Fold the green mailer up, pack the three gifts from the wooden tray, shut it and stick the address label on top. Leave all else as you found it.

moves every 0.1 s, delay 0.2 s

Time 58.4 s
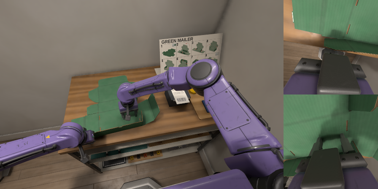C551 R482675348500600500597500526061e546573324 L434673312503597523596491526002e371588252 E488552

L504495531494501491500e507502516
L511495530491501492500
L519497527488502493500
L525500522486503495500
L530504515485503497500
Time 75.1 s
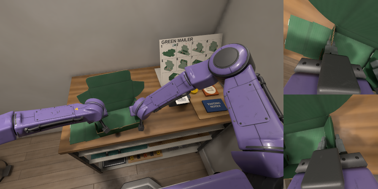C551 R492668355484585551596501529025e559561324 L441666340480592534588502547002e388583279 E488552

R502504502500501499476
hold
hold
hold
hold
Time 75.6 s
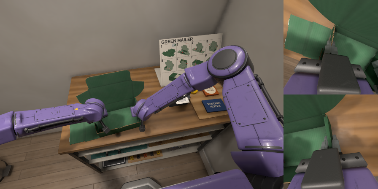C552 R493670355485585551596500528014e559562324 L441666340480592534588502547002e387583278 E488552

hold
hold
hold
hold
hold
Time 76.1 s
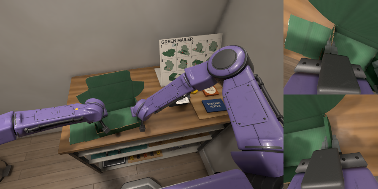C552 R493670355485585551596500528013e559562324 L441666340480592534588502547002e387583278 E488552

hold
hold
hold
R498503501499500501507
R498508501
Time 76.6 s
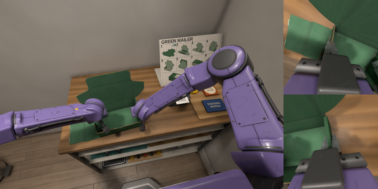C552 R493670355485585551596500528013e558562324 L441666340480592534588502547002e387583278 E488552

R499513501
R499517501
R499519501499500499507
R500519501
R500520502500501500500
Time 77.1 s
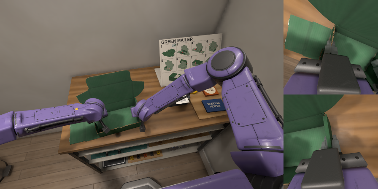C551 R493672355484585550596501529015e558563324 L440666341480592534588502547002e387583279 E488552

hold
hold
hold
hold
R499516503503500501507
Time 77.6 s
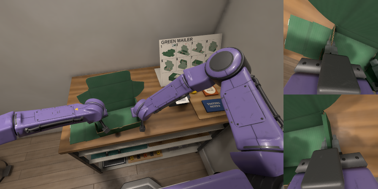C551 R493673356485586549596501528014e558564325 L441666341480592534588502547002e387583279 E488552

hold
hold
hold
hold
hold
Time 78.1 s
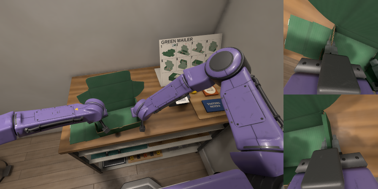C551 R493673355485586549596501528014e558564325 L441666341480592534588502547002e387583279 E488552

R499517503503500501508
hold
R499518504
hold
hold
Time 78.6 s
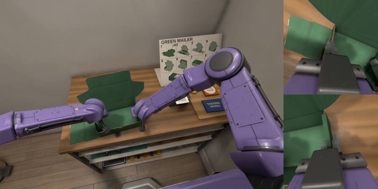C551 R493673355485586548596501528014e558564325 L440666341480592534588502547002e387583279 E488552

hold
hold
R500516504
R499513504
R499508504
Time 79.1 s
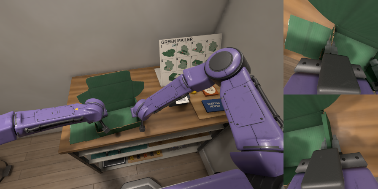C551 R493673355485586548596501528014e558564325 L440666341480592534588502547002e387583279 E488552

R499504503503500501500
R498499503
R498495503
R497492503
R497493502
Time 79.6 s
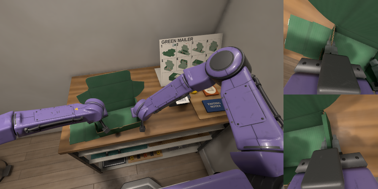C552 R494672355485586549596500528015e558563324 L441665340480592533588502547002e387582278 E488552

hold
hold
hold
R498499503501500501490
hold
R498498502
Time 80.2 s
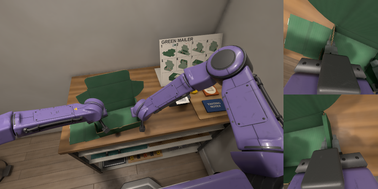C552 R493671355486585550596500528014e558562323 L441666340481592533588501548002e387583278 E488552

hold
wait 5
R498504503501500502506
R498509503
R499511502
R499512502
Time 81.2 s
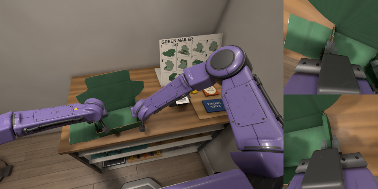C552 R493672355485585550596500528014e558563324 L441666340481592533588501547002e388583278 E488552

R500515502
R500518502
hold
R500517502500500501506
R500517503501500501500
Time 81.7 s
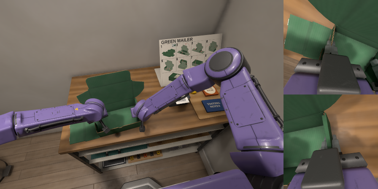C551 R493673356485585550596500528014e557564325 L441666341480592534588502547002e388583279 E488552

hold
R500516503
hold
hold
hold
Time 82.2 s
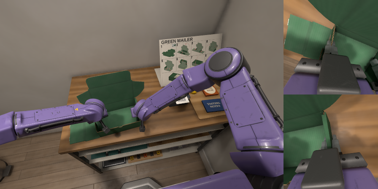C551 R493673356485586549596500528014e557564325 L441666341480592534588502547002e388583279 E488552

hold
L499502503500500500500
hold
L499502503499500500500
hold
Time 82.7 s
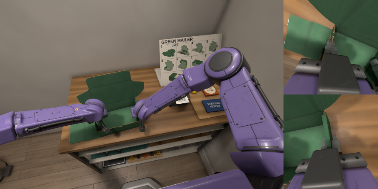C551 R493673355485586549596500528014e557563325 L441666341480592535588501547002e387583279 E488552

hold
R501513503502500501490 L500502503499500500528
R502510503 L500500502498500500535
R503508504 L502489497496500499500
R503506504 L501477492496501498520
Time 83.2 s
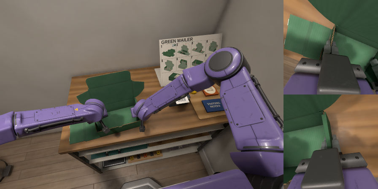C551 R494673355485586549596500528013e558563324 L441666341480592534588502547036e388583279 E488552

R503505504 L489472485492504496500
L473477480488507493521e471487468
L457486476483510490500e466493457
L449495475481511488516e467500452
L447507476482511489500e475504458
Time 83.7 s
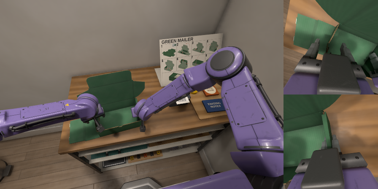C552 R494672355485586548596501528013e559563324 L435656334488596524591501542078e379576269 E488552

L450519479484509491500
L463535485489506494500
L476545492
L488546497
L495537499e503515503
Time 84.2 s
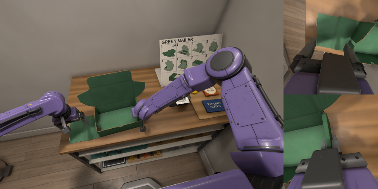C552 R494673355485586548596501528013e559563324 L415663324504600502596496529094e372581256 E488552

L499523500
L500512500
hold
L500503501
hold
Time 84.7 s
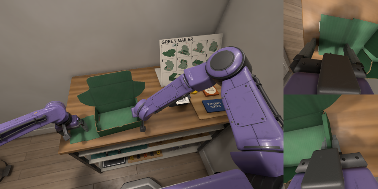C552 R494673355485586548596501528013e558563324 L413675324504600501596496529094e373584258 E488552

hold
L504503502
L507502503
L511502504
L512502505
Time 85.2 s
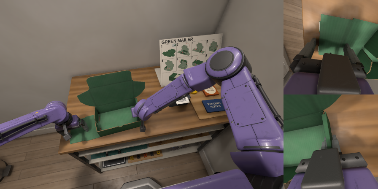C551 R494673355486586548596500528013e558563324 L413676324503600501596497529094e374584259 E488552

L510502504
L506501503
L505496502
L505490502
L506485502
